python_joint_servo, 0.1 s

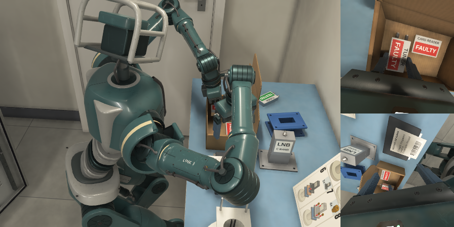R joints 144 63 -106 126 -52 94 -34, 304 -220 192, 7 12 -99, -99 -13 -9, 103. L joints 118 25 -108 119 93 -67 68, 398 28 52, 27 -12 -95, -42 -91 0, 47. Torso joints 243. Base. Camera -164 -920 935, 27 72 -64, 94 -35 1
right.servo_j([2.512, 1.104, -1.852, 2.200, -0.912, 1.649, -0.593])
right.gripper.move(0.103)
left.servo_j([2.052, 0.435, -1.878, 2.075, 1.626, -1.169, 1.193])
left.gripper.move(0.047)
torso.move(0.243)
base.move(0.000, 0.000, 0.000)

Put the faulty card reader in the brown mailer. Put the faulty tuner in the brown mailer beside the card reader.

right.servo_j([2.526, 1.144, -1.933, 2.057, -0.946, 1.672, -0.480])
left.servo_j([2.031, 0.420, -1.927, 2.085, 1.571, -1.125, 1.226])
left.gripper.move(0.041)
